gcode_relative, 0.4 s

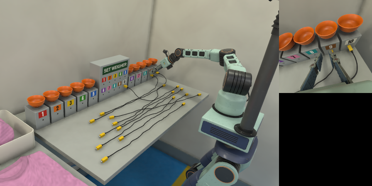R 704 -417 910, 70 -1 -71, -1 -100 0, 28. Camera -142 1078 1518, 49 -76 -42, -81 -58 11

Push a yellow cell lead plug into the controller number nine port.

G91 G1 X-17.1 Y87.3 Z11.7 A0.4 B-0.1 C6.5 S27.9
